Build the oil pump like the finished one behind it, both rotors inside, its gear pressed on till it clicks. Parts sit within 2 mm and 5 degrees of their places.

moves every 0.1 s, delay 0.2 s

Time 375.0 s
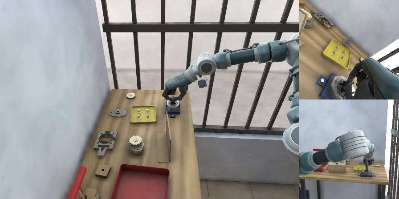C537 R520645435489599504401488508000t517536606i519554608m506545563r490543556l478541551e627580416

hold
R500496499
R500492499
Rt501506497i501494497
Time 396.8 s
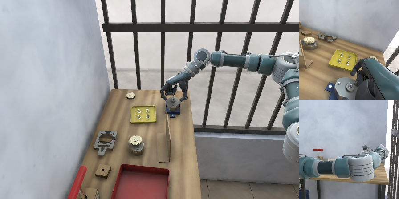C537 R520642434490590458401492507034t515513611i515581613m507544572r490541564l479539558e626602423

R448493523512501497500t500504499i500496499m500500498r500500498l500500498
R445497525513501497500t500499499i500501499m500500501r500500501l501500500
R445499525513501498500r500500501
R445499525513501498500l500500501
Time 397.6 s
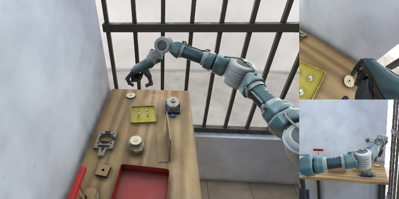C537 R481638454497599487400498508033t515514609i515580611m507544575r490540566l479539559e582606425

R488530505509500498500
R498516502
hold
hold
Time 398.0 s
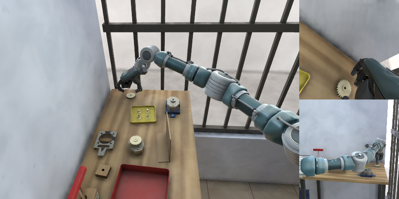C537 R470650459501600499400501508033t515514609i515580611m507544575r490540566l479539559e564616420

hold
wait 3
R503498498
hold
hold
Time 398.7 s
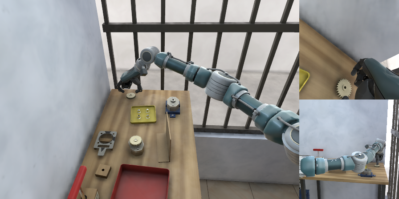C537 R470650460500600500400500508033t515514609i515580611m507544575r490540566l479539559e565616420

hold
R502506499
R502512500
R502516500
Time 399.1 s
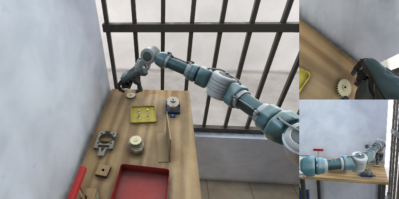C537 R471650459500600500400500508033t515514609i515580611m507544575r490540566l479539559e565616420

R502513499
R502508499
hold
hold
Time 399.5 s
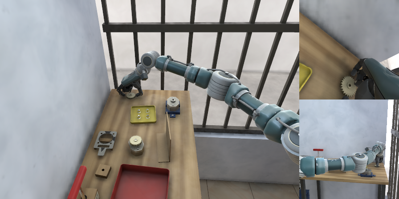C537 R471656460500600500400500508033t515514609i515580611m507544575r490540566l479539559e567617420

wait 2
Rt501502497i501497497
R501501499t501504497i501495497
Rt501505498
R502501498t500505499i500496500
R502500498t500505500i500495500
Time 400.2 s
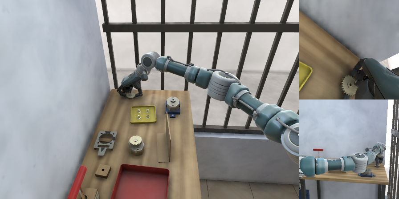C537 R471656460500600500400500508028t516517607i516576608m507544575r490540566l479539559e567617421

Rt500500499i500499500
Rt500502499i500497499m500500498r500500499l500500499
Rt500506499i501495498m500500497r500500497l501500497
Rt500507499i501494498m500500497
R502499499i501493498m500500497r500500497l501501497
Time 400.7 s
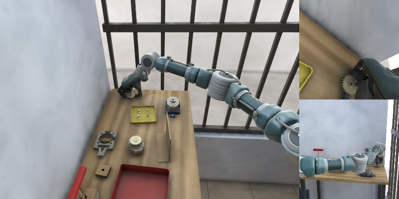C537 R471657460500600500400500508025t516518606i516574608m507544574r490540566l478539559e567617421

R502495499t501507499m500500497r500500497
R503489498500501500500m500500497r500500497l500500498
R510483495m500500497r500500497l500500498
R521479490500501501500
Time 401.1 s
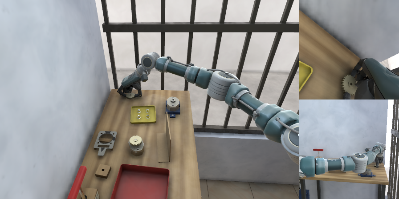C537 R471656460500600500400500508024t516520606i516574607m507544570r490540562l479540555e567617421

R534478484500501501500m500500497r500501497l500501498
R544481479499502501500e557452511
R549484476498503500500m500500497l500501498
R551487475497503500500r499501499
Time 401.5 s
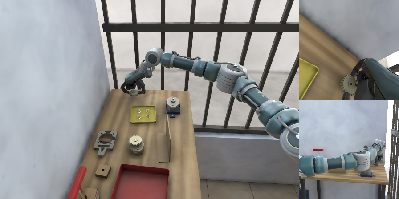C537 R477650456500600500400500510024t517520607i516574607m507544567r490540558l479540553e578607424

R551488475497502500500
R551488475498502500500m500501499r500501499
R550487475498502500500
R549488475498502500500
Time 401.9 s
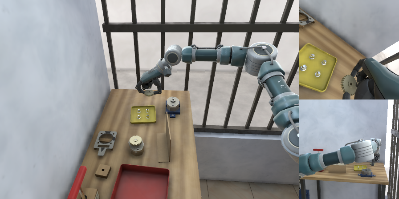C537 R497644447500600498401500513024t517520607i516574607m507544564r490541557l478541551e601590424

R543492479498502500500r499501499
R534497483
R519500490
R507501495
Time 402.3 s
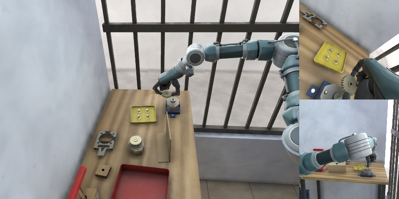C537 R516640437499600497401500516024t517520607i516574607m507545563r490542556l478541551e620582419

hold
hold
hold
R500499499500501500500
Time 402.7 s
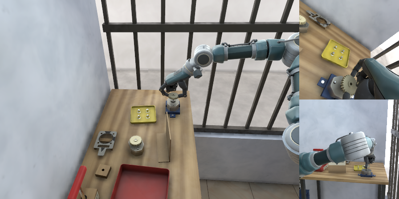C537 R521641435500600496401500517024t517520607i516574607m507545563r490542556l478541551e625581417

hold
R501503499502499499500
R501506500503497499500
R501506500503497499500
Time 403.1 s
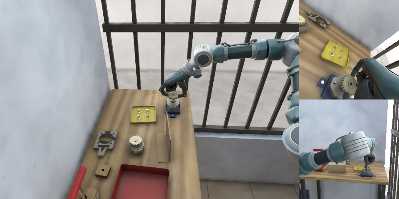C537 R521641435500600496402500517024t517520607i516574607m507545563r490542556l478541551e625580417

R500504501
R499502499
R499501498
R499501497
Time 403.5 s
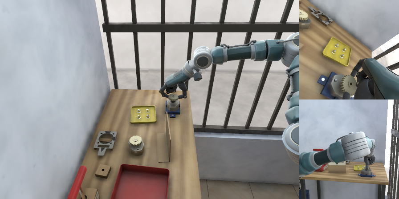C537 R521643436501600499401501514024t517520607i516574607m507545563r490542556l478541551e625581417

R501501497
R502500498
R502499500
hold
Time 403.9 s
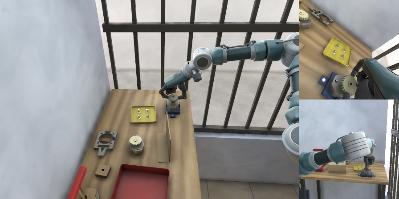C537 R521643435501600499401501514024t517520607i516574607m507545563r490542556l478541551e624581417

R500500500
R499501499
hold
hold
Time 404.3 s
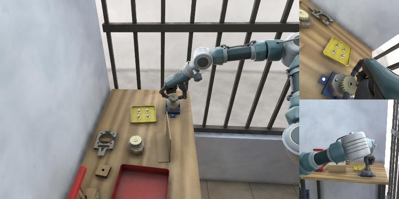C537 R521643435501600499401501514024t517520607i516574607m507545563r490542556l478541551e625581417

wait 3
R500500499
R499501499
hold
hold
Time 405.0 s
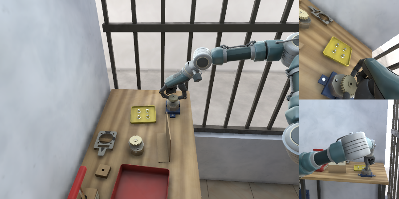C537 R521644435501600499401501514024t517520607i516574607m507545563r490542556l478541551e624581417

R500499499
hold
hold
R500501499
R500503499t500505499i501494499
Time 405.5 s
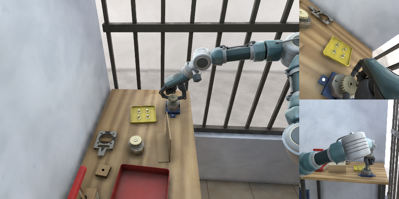C537 R521644435501600499401501514024t517520607i516574607m507545563r490542556l478541551e624581417

R500503499t500502500i500498500
Rt500499500i500501500
Rt499499500
Rt498498501i500502500
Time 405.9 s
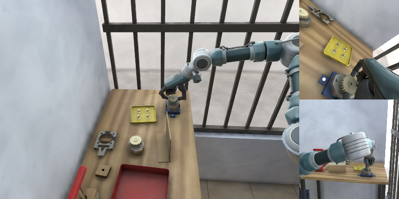C537 R521645435501600499401501514025t516519607i516574608m507545563r490542556l478541551e624581418

R500500499t499498501i500502500
Rt500496502i499503500
Rt500498501i499503501m500499503r500499502l500499502
Rt500498500m500500506r500498506l501497503
Rm500500506r500499505l501498505
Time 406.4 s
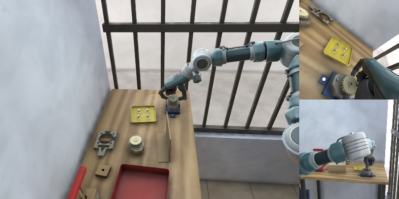C537 R521645435501600499401501514029t515516608i516577608m507545563r490542556l478541551e624581418

R500499499m500500506
R500495500501500501500m500499505r500500502
R500491500t501503499i501497499m500499504r500499505l500500504
R500490500t501508498i501492499e500497499
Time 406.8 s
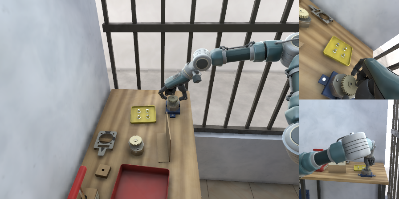C537 R521645435501600499401501514032t515514608i516579609m507544570r490541561l479539556e624581418

R500494499t502511498i502488499
Rt501511499i501488500
R500500499t500501500i500500499
R500501499t500500499i500499499m500500499r500501498l501500499
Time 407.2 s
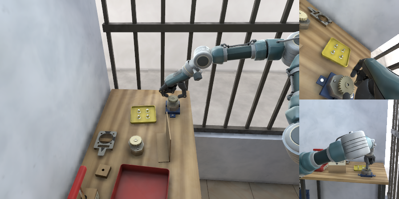C537 R521642436500600500401500514020t517522606i517572608m507543574r490540566l478539560e625580417

Rt500497500i500497500m500501500r501500500l501500500
R500501499t500502500m500500501r500500501
Rt500504501r500500501
hold
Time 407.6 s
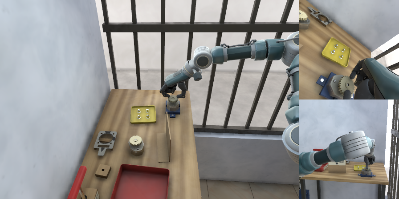C537 R521642436500600500401500514015t517525606i517567607m507543573r490540565l479539559e625580417

Rt500501500
Rt500501499i500497499m500500499r500500499l500500499
R500501499i500499500r500499500l500501500
R500504499t501506498i501494498m500500498r500500499l500500499
R500508498t501501500i500501500m500500501r500500501l500500501
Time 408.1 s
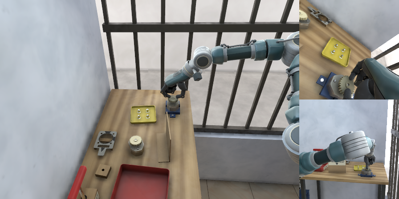C537 R521642436500600500401500514010t517528606i518563608m507543574r490540566l479539560e624580417

R501509498
R501512498t500498502i499505502
R501515499t500497503i499505503
R500517499i499505504
